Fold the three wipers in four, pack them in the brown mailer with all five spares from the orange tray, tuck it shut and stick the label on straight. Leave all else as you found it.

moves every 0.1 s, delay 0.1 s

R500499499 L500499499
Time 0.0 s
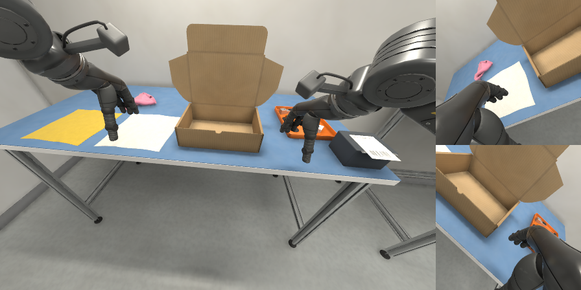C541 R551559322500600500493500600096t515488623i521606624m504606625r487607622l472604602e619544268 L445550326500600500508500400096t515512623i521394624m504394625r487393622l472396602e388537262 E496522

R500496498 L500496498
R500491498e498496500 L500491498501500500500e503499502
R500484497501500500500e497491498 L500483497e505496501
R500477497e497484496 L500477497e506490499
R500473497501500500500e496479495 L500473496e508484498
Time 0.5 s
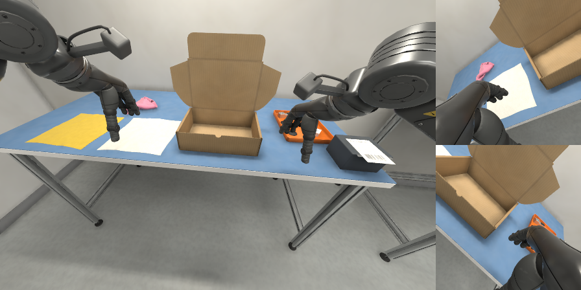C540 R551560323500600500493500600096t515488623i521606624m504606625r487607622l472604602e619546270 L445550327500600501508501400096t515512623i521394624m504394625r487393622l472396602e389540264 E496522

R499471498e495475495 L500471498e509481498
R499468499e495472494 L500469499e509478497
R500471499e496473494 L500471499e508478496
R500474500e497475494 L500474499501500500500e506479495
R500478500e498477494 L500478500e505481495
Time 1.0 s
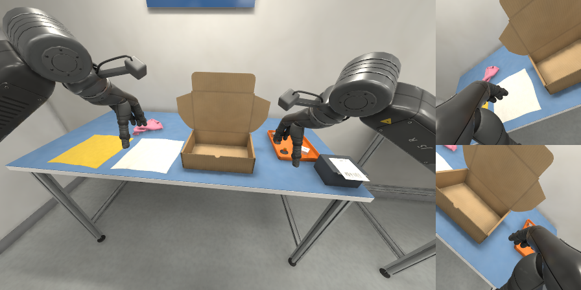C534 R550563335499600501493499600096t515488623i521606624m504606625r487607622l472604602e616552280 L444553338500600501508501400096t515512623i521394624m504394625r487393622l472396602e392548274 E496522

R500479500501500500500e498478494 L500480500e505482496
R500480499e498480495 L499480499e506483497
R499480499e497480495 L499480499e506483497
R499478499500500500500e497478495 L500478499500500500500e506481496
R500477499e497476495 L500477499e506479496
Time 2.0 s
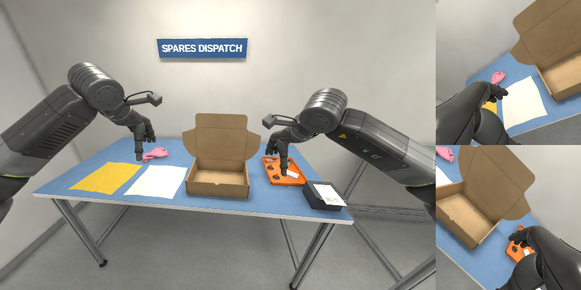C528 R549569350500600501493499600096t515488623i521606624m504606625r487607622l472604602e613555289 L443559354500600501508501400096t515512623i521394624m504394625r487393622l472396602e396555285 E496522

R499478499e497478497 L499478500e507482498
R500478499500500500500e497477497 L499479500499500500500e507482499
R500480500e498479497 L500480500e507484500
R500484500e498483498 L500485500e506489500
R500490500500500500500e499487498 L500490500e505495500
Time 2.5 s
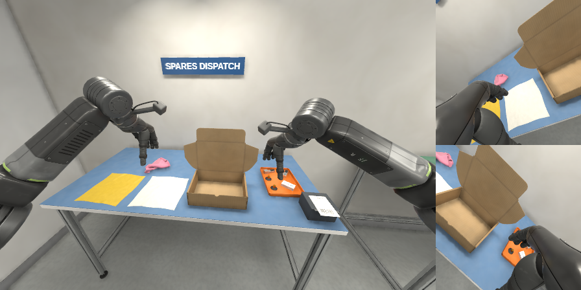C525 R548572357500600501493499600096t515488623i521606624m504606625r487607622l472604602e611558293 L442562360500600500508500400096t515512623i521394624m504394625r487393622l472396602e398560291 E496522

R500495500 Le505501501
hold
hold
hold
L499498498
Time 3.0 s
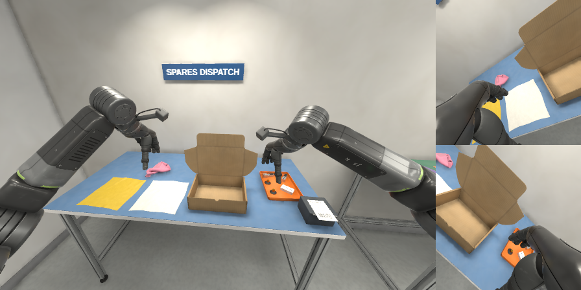C524 R548575359500600500493499600096t515488623i521606624m504606625r487607622l472604602e611558294 L442565362500600500508500400096t515512623i521394624m504394625r487393622l472396602e400563292 E496522

hold
B501502500
B503506499
B507513498
B511521496
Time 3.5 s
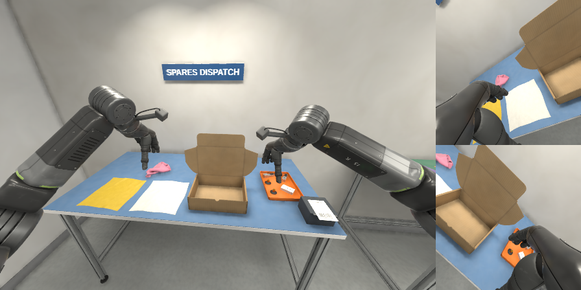C524 R548574359499600501493499600096t515488623i521606624m504606625r487607622l472604602e610558294 L442564362500600500508500400096t515512623i521394624m504394625r487393622l472396602e400563292 E496522

B515528495
B518534494
B521539494
B524545493
B527550491
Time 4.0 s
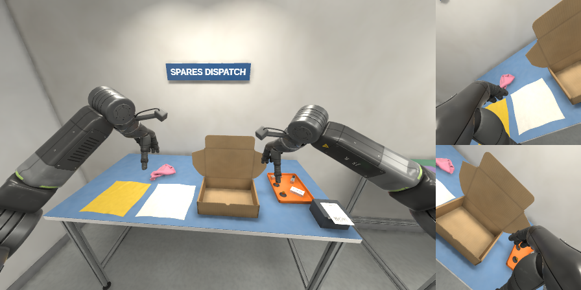C524 R548574359500600501493499600096t515488623i521606624m504606625r487607622l472604602e610558295 L441565362500600500508500400096t515512623i521394624m504394625r487393622l472396602e399564292 E496522

B530554490
R498499499 B532558490
B533562490
B534564490
L500498498 B536566489
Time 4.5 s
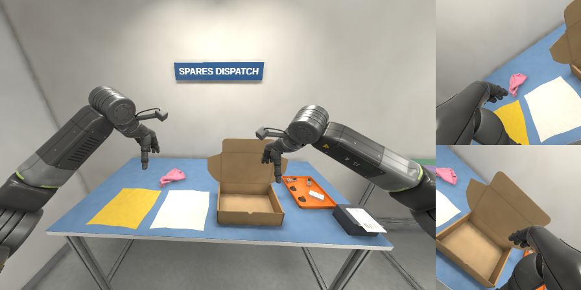C524 R548575359500600501493499600096t515488623i521606624m504606625r487607622l472604602e614558293 L442565362500600500508500400096t515512623i521394624m504394625r487393622l472396602e403563290 E496522

B537567489
B536567488
B536567488
B535565489
B535563490
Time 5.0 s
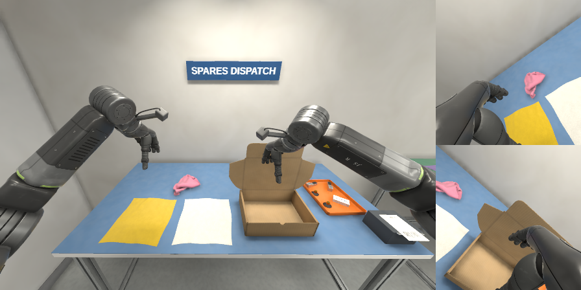C524 R548575359500600501493499600096t515488623i521606624m504606625r487607622l472604602e614558293 L442565362500600500508500400096t515512623i521394624m504394625r487393622l472396602e404563290 E496522

B532560490
B531557490
B529554491
B527549492
B523543493
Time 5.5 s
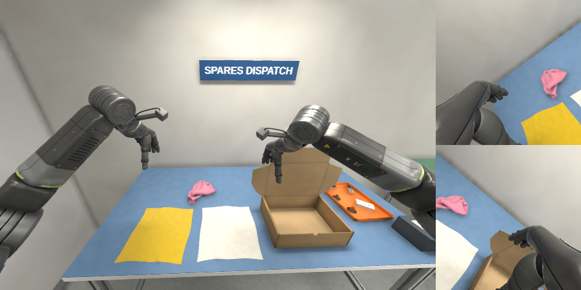C524 R548574359500600501493499600096t515488623i521606624m504606625r487607622l472604602e614558293 L442565362500600500508500400096t515512623i521394624m504394625r487393622l472396602e403563291 E496522

B520537493
B517532494
B514526495
B510519497
B506512498
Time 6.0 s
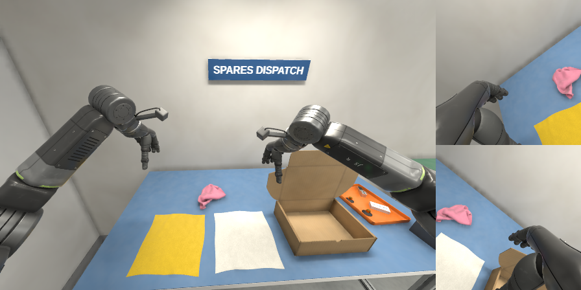C524 R549574359500600501493499600096t515488623i521606624m504606625r487607622l472604602e612558294 L442565362500600500508500400096t515512623i521394624m504394625r487393622l472396602e401563292 E496522

hold
hold
hold
hold
hold
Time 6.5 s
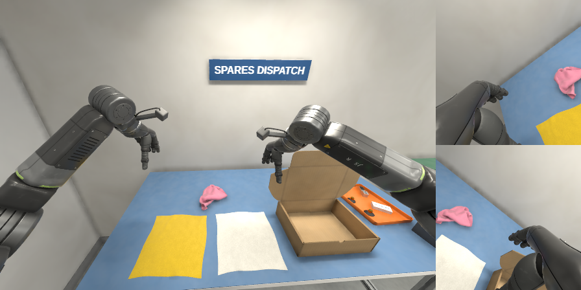C524 R548574359500600501493499600096t515488623i521606624m504606625r487607622l472604602e611558294 L442564362500600500508500400096t515512623i521394624m504394625r487393622l472396602e400563292 E496522

hold
hold
hold
hold
E500502
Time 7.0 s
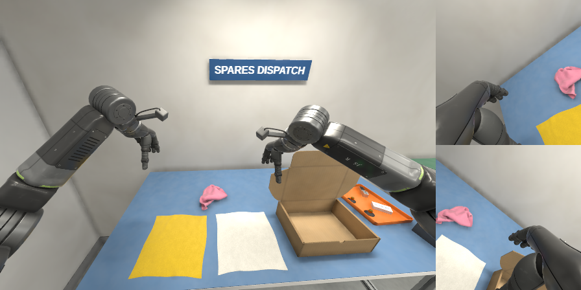C524 R548575359500600501493499600096t515488623i521606624m504606625r487607622l472604602e611558294 L442565362500600500508500400096t515512623i521394624m504394625r487393622l472396602e400563292 E496522

E503519
E506548
E511581
E514603
E514606
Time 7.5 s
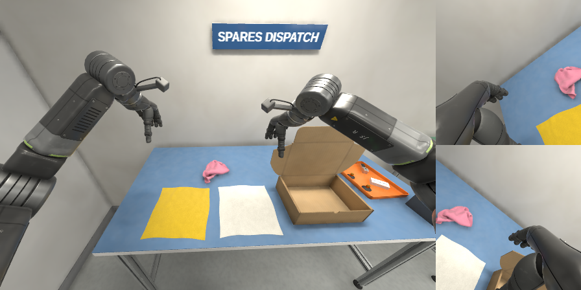C533 R551571358500600501494499600096t515488623i521606624m504606625r487607622l472604602e612555292 L444561364500600500506500400096t515512623i521394624m504394625r487393622l472396602e401560295 E497530

E512587
E507554
hold
hold
hold
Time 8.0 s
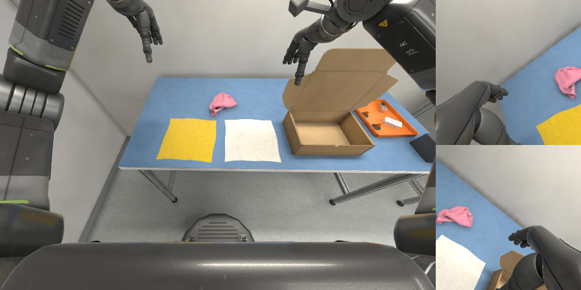C557 R558562359500600501500499600096t515488623i521606624m504606625r487607622l472604602e615546290 L452552370500600500501500400096t515512623i521394624m504394625r487393622l472396602e405551304 E500554

hold
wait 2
R493506496500499500500t500504501i500497501m500496500r500496500l500497502 L498507495500501500500t500497501i500503501m500504500r500504500l500503502
R485513492t500509501i500491501m500491500r500491500l500493504 L497515490t500491501i500509501m500509500r500510500l500507504
R478519489500498500500t500511501i500489501m500488500r500488500l500491504 L495522487500502500500t500488501i500511501m500512500r500512500l500509504
R476520488500497500500t500513500i500488500m500488500r500488500l501491504 L495524485500503500500t500488500i500512500m500512500r500512500l501509504
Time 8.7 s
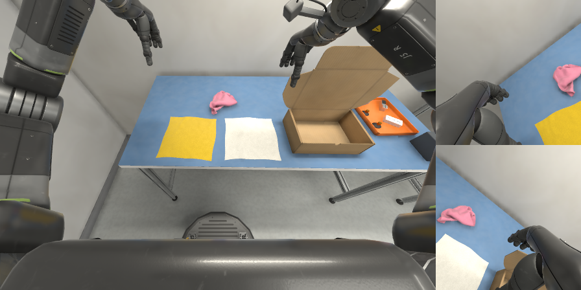C557 R554566358500600500499500600089t515495624i521598626m504600625r488600622l472599605e615547290 L451556368500600500500500400090t515506625i521402626m504400625r488401622l472401605e403553303 E500554

R473523487500497500500t500512500i500489500m500488500r500488500l501492503 L494528484500503500500t500489500i500511500m500512500r500512500l501508503
R471526486500497500500t500512500i500489500m500488500r500488500l500491502 L495530482500503500500t500488500i500511500m500512500r500512500l500509502
R470528485500497500500t500513500i500489500m500488500r500488500l500487501 L494532481500503500500t500487500i500511500m500512500r500512500l500512501
R468530484500497500500t500512500i500489500m500488500r500488500l500487500 L494534480500503500500t500488500i500511500m500512500r500512500l500513500
R467531484500496500500t500510500i500488500m500488500r500488500l500488500 L493536480500503500500t500490500i500512500m500512500r500512500l500512500
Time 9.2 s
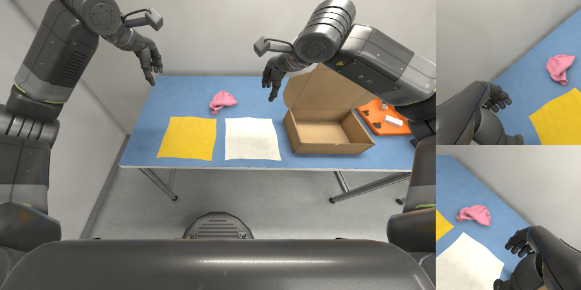C557 R541578351500600501494499600051t515514624i521580626m504580625r488580622l473582609e612552294 L449571360500600500495500400052t515487624i521420626m504420625r488420622l473418609e395563296 E500554

R465532483500496500500t500509500i500493500m500493500r500495500l500495500 L493537479499504499500t500491500i500507500m500507500r500505500l500505500
R465533483500496500500t500502500i500494500m500495500r500495500l500495500 L493538478499504499500t500496500i500506500m500505500r500505500l500505500
R464534482500496500500t500503500i500496500m500497500r500497500 L493539478500504500500t500497500i500504500m500503500r500503500
R464534482500496500500t500502499i500497499 L494539478500504500500m500501500l500503500e481513472
R464534482500496500500t501512497i500493498m500496499 L494539478500504500500t501488497i500507498m500504499e481510471
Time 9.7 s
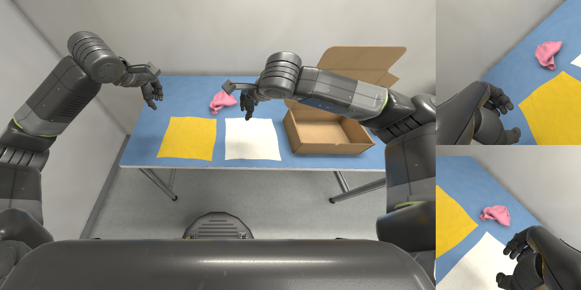C557 R524595343500600500487500599031t515523624i521569626m504569625r488570622l472571609e604559300 L446590350500600500488500401031t515477625i521431626m504431625r488430622l473428609e386574284 E500554

R464533483500496500500t500501500i500499500m500499500 L494539478500504500500t500498500i500501500m500501500
R465534483500497500500t500506499i500497500m500498499 L493539478500504500500i500498500
R466532484500497500500t499496501i500503501m500501500 L494536479500503500500
R468531484500497500500 L495535480500503500500
R470529485500496501500t500496501 L495533481500503500500
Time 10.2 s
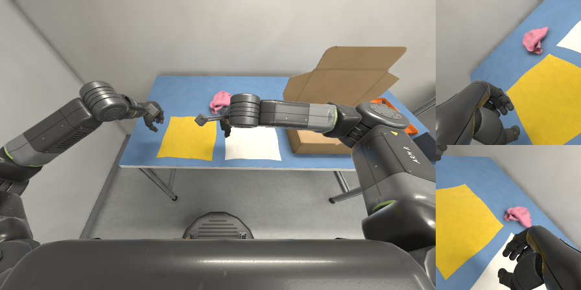C557 R506612336501600500481500598023t515528623i521566625m504567625r488569622l472571609e592569306 L443609340500600500482500402027t515474624i521432625m504432625r488431622l472429609e378578270 E500554

R472527485500497501500 L495532482500503500500
R474525486500497500500 L496528483500503500500
R476523487500497500500 L497526484500503500500
R480520489 L497523486
R483517491500498501500 L497520488500502500500
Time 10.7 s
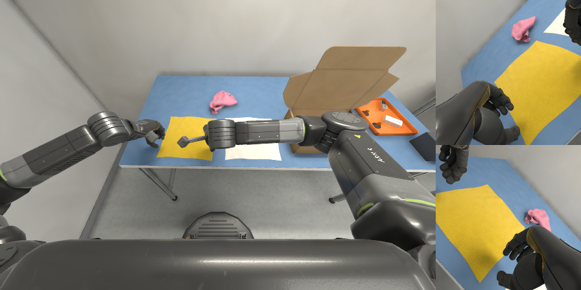C557 R493625329500600500476500597027t515525624i521568625m504568625r488569622l472571609e579577308 L440625332500600500477500403028t515474624i521431625m504432625r488431622l472429609e373579259 E500554

R490509494 L499511493
hold
hold
R501499500
hold
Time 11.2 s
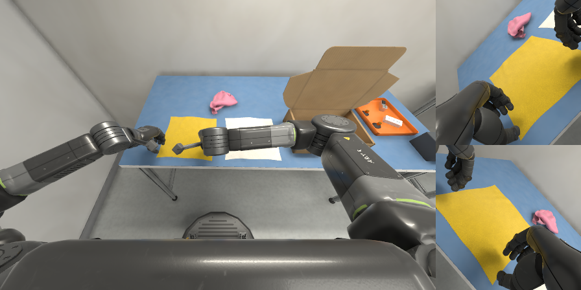C557 R489629327500600500475500597027t515525624i521568625m504568625r488569622l472571609e575580308 L440629330500600500476500403028t515474624i521431625m504432625r488431622l472429609e372579256 E500554

hold
hold
R501499499
hold
R502498498 L501498499
hold
hold
R501499500
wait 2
R501503500500501500500 L501503500
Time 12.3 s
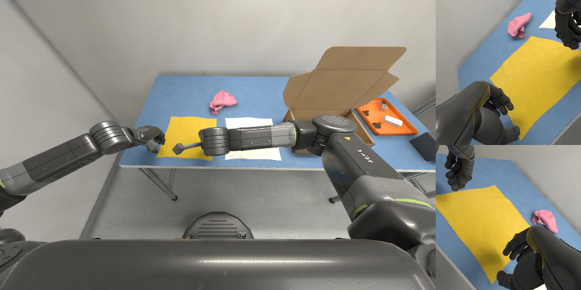C557 R489629327500600500475500597027t515525624i521568625m504568625r488569622l472571609e575580308 L439629330500600500476500403028t515474624i521431625m504432625r488431622l472429609e372579256 E500554

R502508500500502500500 L500507501
R501513501500503500500 L499512502500501500500
R501515501500504500500 L498514502
R501516501500505499500 L498515502500502501500
R502515501501505499500 L498515502
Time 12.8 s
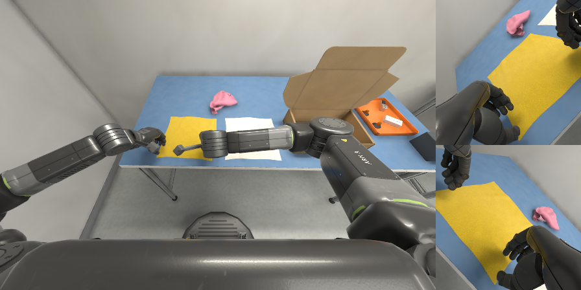C557 R489633328500600500478500598027t515525624i521568625m504568625r488569622l472571609e575582307 L439633331500600500475500403028t515474624i521431625m504432625r488431622l472429609e373581255 E500554

R502513502501504500500 L499513502500501500500
R502511501500503500500 L499511502500501500500
R501506500 L500506501
hold
hold
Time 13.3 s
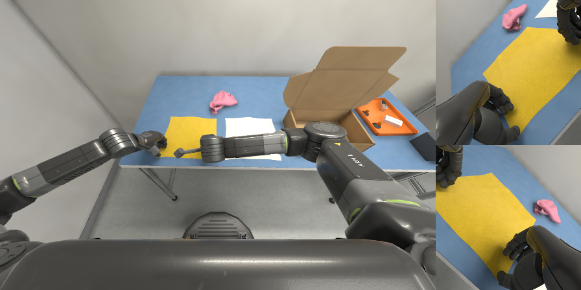C557 R490640328501600500485500599027t515525624i521568625m504568625r488569622l472571609e573586306 L438639332500600500473500404028t515474624i521431625m504432625r488431622l472429609e374583255 E500554

hold
L501499499
R501501500 L501501499
R501502500 L501502499
R501503499 L501503500
R501503499 L501502500
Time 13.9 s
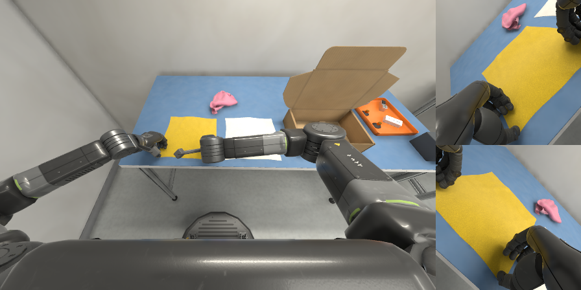C557 R490640329501600500484500599027t515525624i521568625m504568625r488569622l472571609e573586306 L438640332500600500473500404028t515474624i521431625m504432625r488431622l472429609e374583255 E500554

R501503499 L501502499
R501503500 L500503499
R501503499 L500503499
R501504499i500501500 L500504499
R501503499
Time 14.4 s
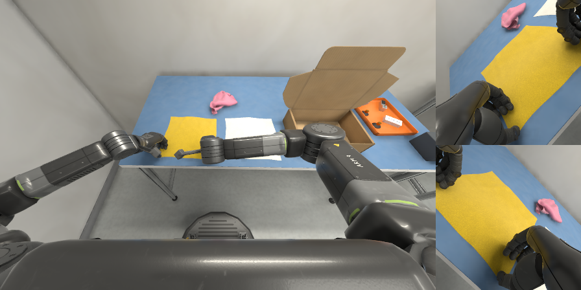C557 R489641329501600500485500599027t515525624i521568625m504568625r488569622l472571609e573586306 L438641332500600500473500404028t515474624i521431625m504432625r488431622l472429609e374584255 E500554

L500503500
R501503500500500500500
hold
Lm500499500
hold
Ri501501501
Li500501500
Rt500501500i500499500m500498500r500497500l500497500 Lt500498500i500502500m500502500r500503500l500503500
Rt500504500i500495500m500496500r500495500l500495500 Lt500495500i500504500m500504500r500505500l500505500
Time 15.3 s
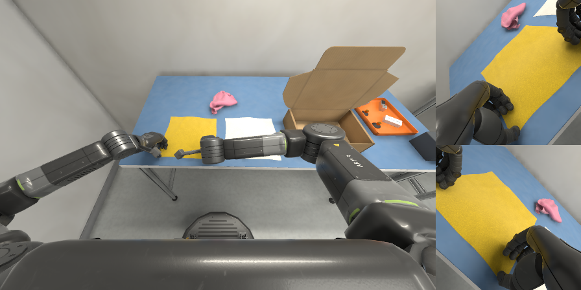C557 R489641329500600501485500599027t515525624i521567625m504568625r488569622l472571609e573587306 L438641332500600500473500404028t515475624i521432625m504432625r488431622l472429609e374584255 E500554

Rr500495500l500495500 Li500504500m500504500r500505500l500505500
Rt500504500i500494500m500496500r500495500l500495500 Lt500494500i500505500m500505500r500505500l500505500
R501503499t500505500i500493499m500496500r500495500l500495500 L500502500t500494500i500505500m500504500r500505500l500505500
Rt500505500i500492499m500496500r500495500l500495500 Lt500499499i500505500m500505500r500505500l500505500
Rt500505500i500492499m500496500r500495500l500495500 Lt500499499i500505500m500505500r500505500l500505500
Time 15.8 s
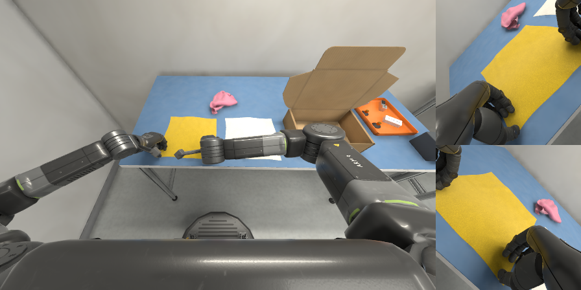C557 R489641329500600501485499599020t515529624i521565626m504562625r488562622l472564609e573587306 L438641332500600500473500404020t515473625i521437625m504438625r488438622l472437609e374584255 E500554

R501503499t500506500i500493500m500496501r500495500l500495500 Li500505500m500505500r500505500l500505500
Rt500506499i500493499m500496500r500495500l500495500 Li500505500m500505500r500505500l500505500
Rt500507499i500491499m500495500r500494500l500495500 Li500506500m500505500r500505500l500505500
Rt500506500i500497499m500495500r500494500l500495500 Li500507499m500505500r500505500l500505500
Rm500495500r500494500l500495500 L500503498i500507499m500505500r500505500l500505500
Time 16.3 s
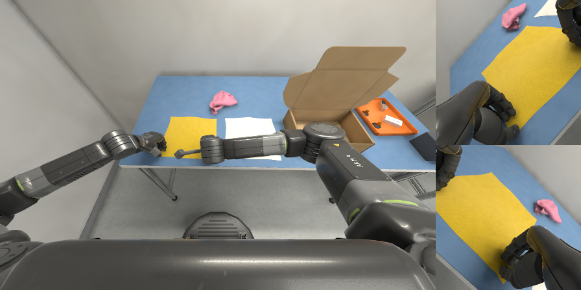C557 R489641329500600501485499599007t515536624i521559627m504556625r488554622l472556609e573586306 L438641332500600501473501404013t515472624i521443626m504445625r488446622l472445609e374584255 E500554

Rt500504500m500495500r500495500l501495500 Li500503499m500505500r500505500l501505500
Rt500506500 Lm500505500
Rt500507499m500499499 Lt501483496i499512496m500503498
R502503497t500506500l500499500 Lt503467488i498521492m501506496
Rt501508498i500496499m500496499r500501500l500501500 Lt505459479i497527487m501509493
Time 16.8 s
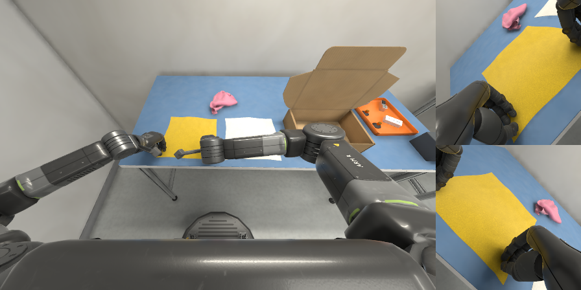C557 R489641329500600501485499599000t515544625i521557626m504553626r487547622l473549609e573586306 L438641332500600501473501404000t515463622i521449625m504453624r488453622l473451609e374584255 E500554

Rt503521490i499487495m501491497 L500503497t505469482i497523488m501509495
R501499500500500500500t505536479i498477490m501486494l500499500 L501499500500500500500m501509495
Rt506538477i498476489m501486493r500499500l500499500 Lt505473484i497524488m502509496
Rt506535478 Lt506472484i496524487m502509496
Li496525487
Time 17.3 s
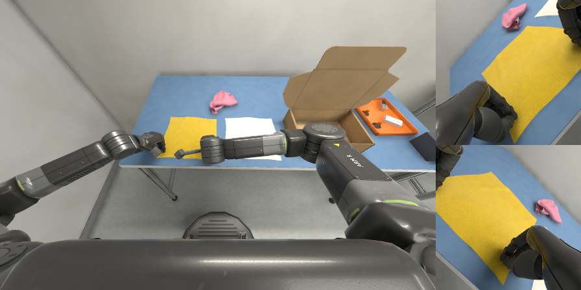C557 R489641329501600501484500599000t515553622i522555626m504549625r487547622l473549609e573586306 L438641332500600501473501404000t514455620i521451625m503456623r488453622l473451609e374584255 E500554

Lt506470483
Ri497476488m501487493
hold
Lt506469482
hold
Lt504479489i498513494m500502497r500496500l500496500
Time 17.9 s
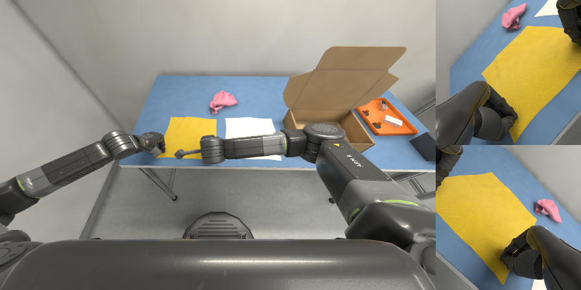C557 R489641329500600501484500599000t514553622i522555626m503548625r487546622l473549609e573586306 L438641332500600501473501404000t514455621i522452625m504456624r488453622l473451609e374584255 E500554

R501498499t505522487i498484492m501495496r499506501l498505501 L501497499t502488493i499507496m499496499r500492500l499495500
R501496499t502493500i499504499m500513501r499516501l497518502 L501495499t501509501i501491500m499485501r500485501l498482501
R500495500t501468503i500518500m500522501r499525500l499525501 L500494500t501528503i502477500m499475502r500478500l499474501
R500494501t501464503i500519500m499527502r500522500l501522499 L501493501t500532504i501478500m500471503r500477500l500480500
R500495502499500501500t500469502i499517500m501517500r501513499 L501494502t500522503i500482500m501483501l501490499
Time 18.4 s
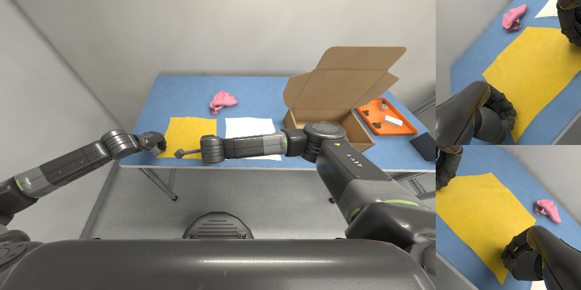C557 R489640329501600501484500599000t515546622i522562625m503559625r486562623l470565611e573586306 L438640332500600501473501404007t515463622i521440626m503441625r487437622l471433611e374583255 E500554

R500496502i499508500m501509499r501509499l502508499 L502496502499500500500t500509501m501491500l501494499
R500499504 L502498502m501497499
R499499504 L503499503
R499500505m500501500 L503500504
R499500506 L503500504l500499500
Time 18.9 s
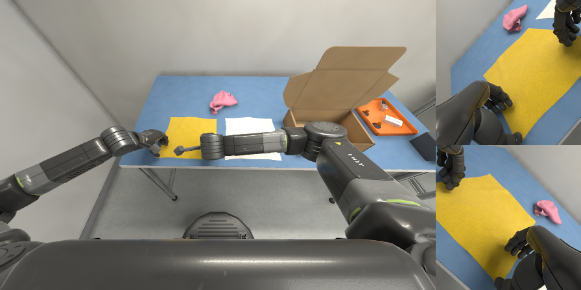C557 R489639331500600500484500599048t515515624i521578626m504578625r487579622l473580610e573585307 L438639334500600500473500404048t515485625i521422626m504422625r487422622l472420609e374584256 E500554

R499500506 L503500504
R499500505 L503500504
R500500503
hold
hold
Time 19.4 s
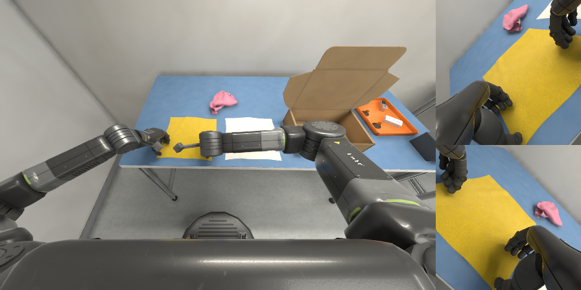C557 R488640333500600500485500599049t515515624i521578626m504578625r487579622l473580610e572585307 L439640336500600500473500404048t515485625i521422626m504422625r487422622l472419609e376585258 E500554

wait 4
R501500499
R501501499 L501501499
R501503499 L501503499
R501504499 L501504499
R500504499 L500504500
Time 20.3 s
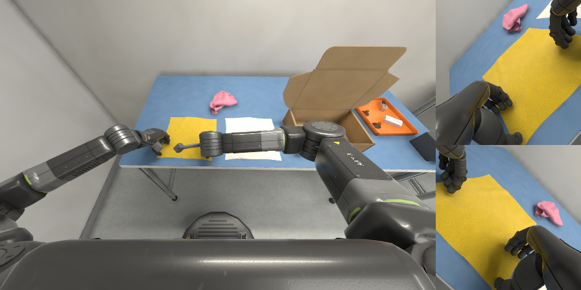C557 R488640333500600500484500599049t515515624i521578626m504578625r487579622l473580610e572585307 L439640336500600500473500404048t515485625i521422626m504422625r487422622l472419609e376585258 E500554

R500503500 L501504500
R501504499 L501504499
R501505499 L501505499i500499500
R501504499t500501500 Li500498500
hold
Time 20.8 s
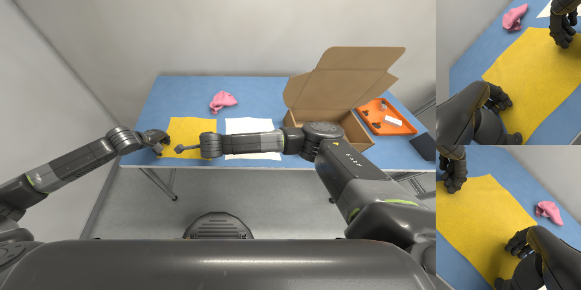C557 R488641334499600500484499599048t515515624i520578626m504578625r487579622l473580610e572586307 L439642336500600501473501404048t515485624i521423626m504422625r487422622l472419609e376586258 E500554

R501504500 L500504499
Lt501499500
Ri501500500
Li499498500m499500501
Ri501501500
Rm501501501
Rt501502501i501501500 Li500498500
hold
Li501500500m500499500
Rt500503500i500498500m500499500r500498500 Lt501498500i501501500m500501500r500502500l500501500
Rt500506499i499497500r500494500l500495500 Lt501496500r500504500l500505500
R501503500t501513497i499494499m500497499l500494500 Lt501487498i500506499m500504499r500505500
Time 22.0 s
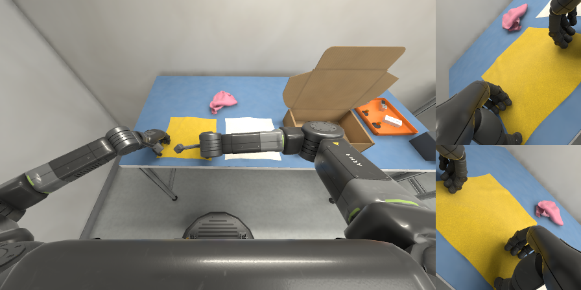C557 R488641334500600500485500599048t515515625i522579625m504578625r487579622l473580610e571585307 L439641336500600501473501404049t515485624i521420625m504422625r487422622l472419609e376586258 E500554

Rt501519497i499492499m500495499r500496500 Lt502478496i500511499m500506499
R501503500t501517497i500492499m500494499r500498500l500497500 Lt502471493i499514498m500508498l500502500
R501503499t501513497i500491499m500493499r500497500l500497500 L501504499t502474492i499516497m500509498r500503499l500504500
R501504498t500504499m500495500r500495500l500495500 Lt499515504i500500501m500498502r500499499l500499500
Rt500498501i500495499r500495500 L500504497m500496502r500498500
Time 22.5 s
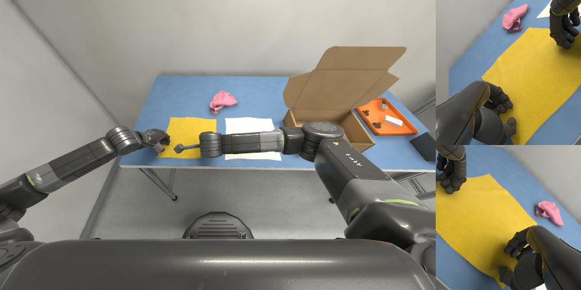C557 R488641334499600500485499599022t516535621i521572625m504572624r487572622l473573610e571585307 L439642336501600501473501404013t517457618i521429624m504430623r488427622l472425609e376586258 E500554

R501499499500500500500i500494500m500498501r500496500l500496500 L501499499500500500500i500494502
Rt500498501m500498500r500497500 Lt499511501i500494501m500496501
Rt500501500i500495500l500498500 L501500500t499510501
Rt500502500i500497500m500497500r500497500l500497500 Lt500508500i500499500m500499500
Rt500503500 Lt500508500
